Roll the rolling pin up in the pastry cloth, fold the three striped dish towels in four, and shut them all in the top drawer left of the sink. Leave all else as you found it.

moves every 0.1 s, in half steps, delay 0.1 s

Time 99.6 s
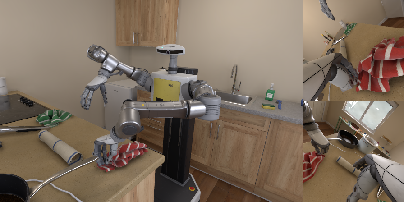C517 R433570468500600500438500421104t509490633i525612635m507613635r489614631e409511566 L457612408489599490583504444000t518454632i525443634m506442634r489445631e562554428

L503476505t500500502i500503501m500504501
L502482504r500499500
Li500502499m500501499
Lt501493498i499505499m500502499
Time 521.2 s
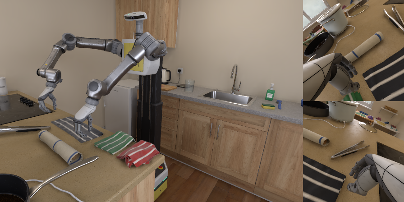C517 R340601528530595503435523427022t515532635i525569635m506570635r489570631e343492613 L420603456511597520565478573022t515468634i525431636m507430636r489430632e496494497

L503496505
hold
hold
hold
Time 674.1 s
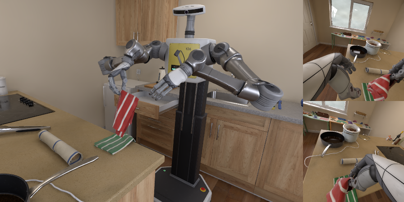C517 R464551462520596478405514474001t517542635i525559635m507559635r489554632e430528549 L506545443436572527536497593053t513484634i525414635m506415636r489414631e627546439

R493498505501524498500e495462488 L478510531493482518500
R493498505501524498500t501506498i500497499m499497499e496464489 L477510533494482516500
R493498505502524501500e499464486 L476512534494482516500
R495496503502524501500t500505498e500462484 L473514535491482516500
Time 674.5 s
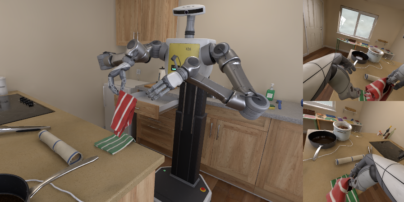C517 R462551462516596475401514491001t517542635i525559635m507559635r489554632e429520546 L501547448425564514522505597053t513484634i525414635m506415636r489414631e620559446

R496498505500524500500e500466487 L470514538491484516500
R495496503500522500500t500506498e502464486 L473512537494484516500
R497498503500514500500t500505498 L483508525496490510500
Rt500506498 L494502510
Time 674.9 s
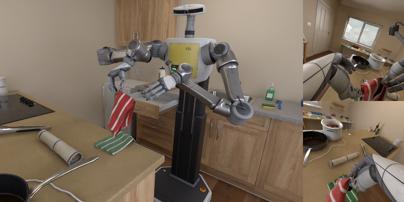C517 R461551462511596473401514508001t517542634i525559635m506559635r489554632e429513544 L495549455417555501509512599053t513484634i525414635m506414636r489414631e610572457

hold
Rt500505499
hold
hold
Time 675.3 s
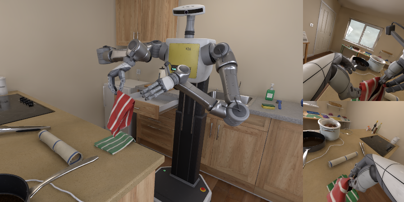C517 R461551462511596473402514510001t517542634i525559635m506559635r489554632e429512543 L494550456416554499507513599053t513484634i525414635m506415636r489414631e609573458

L503498503
R503496503
hold
hold
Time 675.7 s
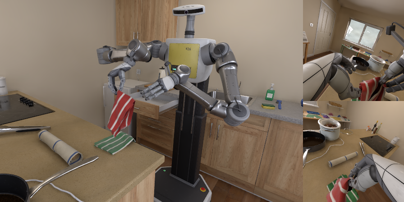C517 R461551462511596473402514510001t517542635i525559635m506559635r489554632e429512543 L495549456416554500507513599053t513484634i525414635m506415636r489414631e609573458

hold
hold
hold
hold
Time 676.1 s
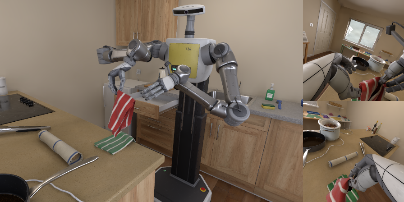C517 R461551462511596473402514510001t517542635i525559635m506559635r489554632e429512543 L495549455416554500507512599053t513484634i525414635m506415636r489414631e609573458

L490506502
L479512503
L473514503
L473516503
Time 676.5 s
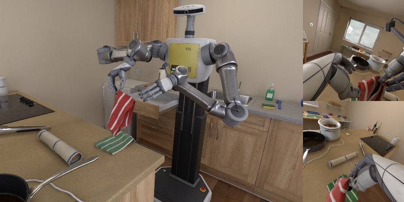C517 R461551462511596473402514510001t517542635i525559635m506559635r489554632e429512543 L492551455416554499507512599053t513484634i525414635m506415636r489414631e607574458

L475516502
L475514502e483500501
L475514502e483500501
L475516502e483502504
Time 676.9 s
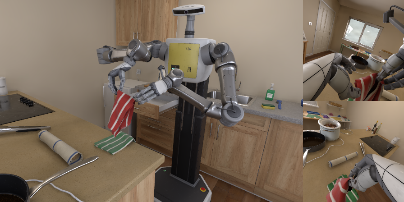C517 R461551462511596473402514510001t517542635i525559635m506559635r489554632e429512543 L485555456416554500507512599053t513484634i525414635m506415636r489414631e604575460

L475516502e483504504
L475514502e480502504
L475516502e480502504
L477514502e483502504
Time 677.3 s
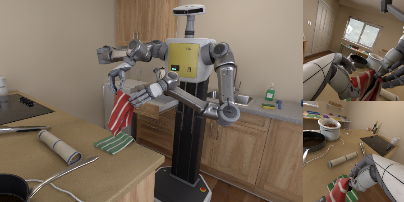C517 R461551462511596473402514510001t517542635i525559635m506559635r489554632e429512543 L480559455416554500507512599053t513484634i525414635m506415636r489414631e600576461

L487508502e489502504
Le494500500
L502498501
hold
hold
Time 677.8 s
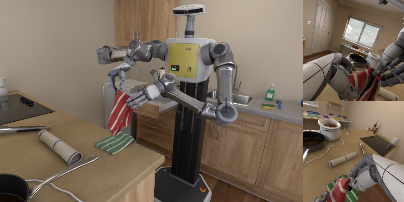C517 R461551462511596473402514510001t517542635i525559635m506559635r489554632e429512543 L477561456416554500507512599053t513484634i525414635m506415636r489414631e597576462

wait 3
Lt501495500i500504500m500504500r500504500
Lt501491500i500507500m500507500r500507500
Lt502489500i500510500m500510500r500510500
Lt502489500i500510500m500511500r500510500
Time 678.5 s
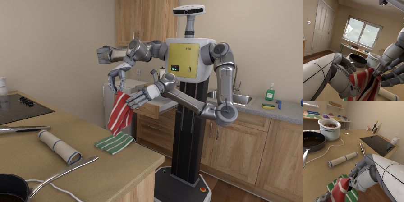C517 R461551462511596473402514510001t517542635i525559635m506559635r489554632e429512543 L477561455416554500507512599041t514477634i525420636m506420636r489419632e597576462

Lt502490500i500511500m500511500r500511500
Lt501492500i500506500m500506500r500506500
Lt500498500i500506500m500505500r500506500
Li500502500m500501500r500504500
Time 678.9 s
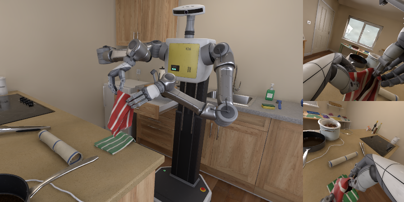C517 R461551462511596473402514510001t517542635i525559635m506559635r489554632e429512543 L477561455416554500507512599018t516466634i525431636m506431636r489431632e597576462

Lt500497499i500504499m500503499r500507500
Lt501491498i499505499m500503499
Lt501489497i499506498m500504499
Lt500492498m500503499r500502500
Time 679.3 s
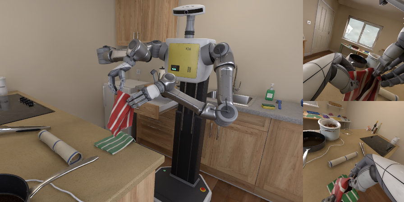C517 R461551462511596473402514510001t517542635i525559635m506559635r489554632e429512543 L477561455416554500507512599009t517461633i524436635m506435635r489438632e597576462

Lt500495498i500503499m500503499r500502500
Lt499497499
Lt499498500
Lt499498500
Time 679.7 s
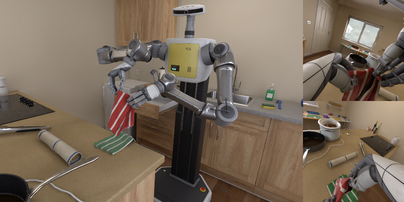C517 R461551462511596473402514510001t517542635i525559635m506559635r489554632e429512543 L477561455416554500507512599002t518457632i524439634m506437634r489440632e597576462

Lt499500500i500501500m500501500r500501500
Lt499501500i500500501
Lt499502501r500501500
Lt500497499i500502499m500502499r500501500
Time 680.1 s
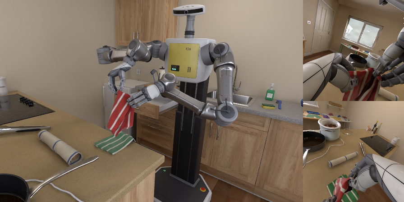C517 R461551462511596473402514510001t517542635i525559635m506559635r489554632e429512543 L477561455416554500507512599003t517458632i524439635m506438634r489441632e597576462

Lt500494498i500504498r500501500
Lt500494498m500502500r500501500
Lt500495499
Lt500495499
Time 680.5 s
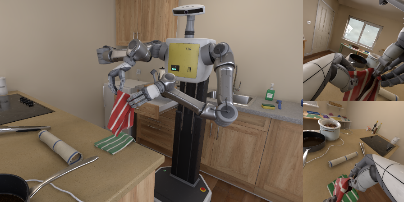C517 R461551462511596473402514510001t517542635i525559635m506559635r489554632e429512543 L477561455416554500507512599001t518457632i525440634m506438635r489442632e597576462

Lt500495498
Lt500494498m500503499r500501500
Lt500494498i499503499
Lt500494498
Lt500494498
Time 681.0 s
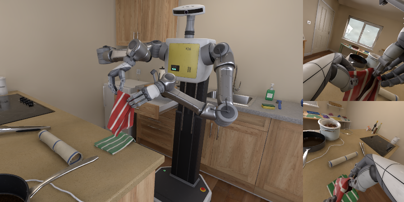C517 R461551462511596473402514510001t517542635i525559635m506559635r489554632e429512543 L477561455416554500507512599001t518456633i525440634m507439635r489443632e597576462

Lt500494498
Lt500494498
Lt500494498
Lt500494498
Lt500494498
Lt500494498
Lt500494498
Lt500494498
Lt500494498
Lt500494498
Lt500494498
Lt500494498
Lt500494498
R503498503500498500500e497494503 Lt500494498
R506498502500488500500e493472505 L506494500501506496500t500494498
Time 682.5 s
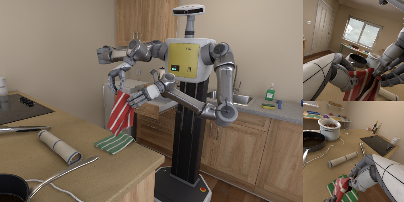C517 R461551462511596473402514510001t517542635i525559635m506559635r489554632e429512543 L477561455416554500507512599001t518456633i524440634m507439635r489443632e597576462

R506498502502480501500e489458509 L508492497502512491500t500494498
R507496504502478501500t501506498e487456515 L510492495502514491500t500494498
R507496504500478500500t501508497i499497499e488462516 L510490495502512491500t500494498
R509496502500478500500t501509497i499496499m500497499e491474513 L510492498504512490500t500494498
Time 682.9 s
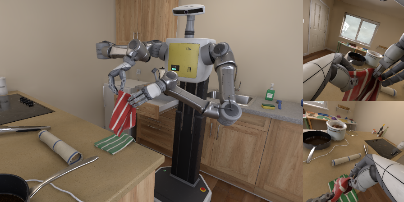C517 R462551462514596475401513496001t517542634i525559635m506559635r489554632e427505545 L478560455419558507516511598001t518456633i524440634m507439635r489443632e600573458

R507496504500478500500t501507498 L507492498504514490500t500494498
R507496504501476498500t500505498i500498499m500498499 L507492498502514491500t500494498
R507496504501476498500 L507488495502514491500t500494498
R507498504502478501500 L510490495504512490500t500494498
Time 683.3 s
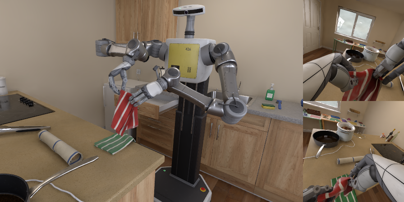C517 R463551462518596479403514480001t517542634i525559635m506559635r489554632e425501548 L480559454424564516526507596001t518457633i524440634m507439635r489443632e602567452

R509496502502478501500 L510492498504512490500t500494498
R509496502500478500500i499498500 L508492497502514491500t500494498
R510498504500478500500 L508490497502514491500t500494498
R507498504500478500500 L508490497504512490500t500494498e511460472
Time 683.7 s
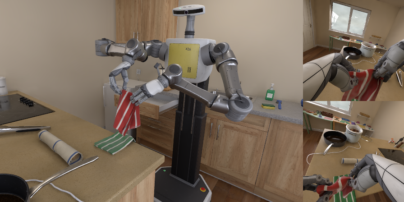C517 R465551463520596483408513464001t517542634i525559635m506559635r489554632e424500551 L482557453431568524535503593001t517457633i524440634m507439635r489443632e604561447

R507496504500476500500 L508490497504512490500t500494498e508458472
R509496502500476500500e495512512 L508492497502514491500t500494498e510462477
R509498502500478500500 L508492497502514491500t500494498
R507498504500478500500 L508492497504512490500t500494498
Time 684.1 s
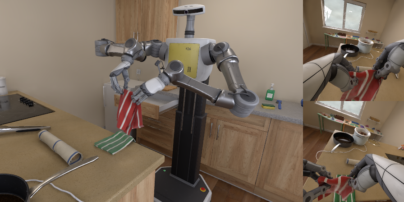C517 R467550463523597487415513449001t517542634i524559635m506559635r489554632e422501554 L483556452438572532544498590001t517457633i524440634m507439635r489443632e606553441

R507496504500478500500 L508492497504512490500t500494498
R510496504500478500500t500505499 L507490498502514491500t500494498
R510496504502478501500 L507490495502514491500t500494498
R509496502503478500500 L508492497502512491500t500494498
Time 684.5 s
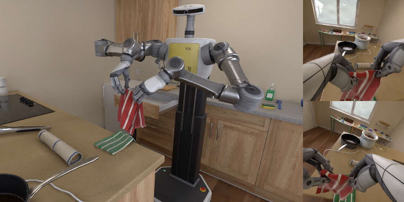C517 R468550463524597492425513435001t517542634i524559635m506559635r489554632e422501556 L485555452447575539552493585001t517457633i524440634m507439635r489443632e608546437

R507496501501478498500 L508492497504512490500t500494498
R507498504500476500500 L507492498504514490500t500494498
R506498505500480500500 L505492497502512491500t500494498
R505498504500488500500 L504494498501506496500t500494498
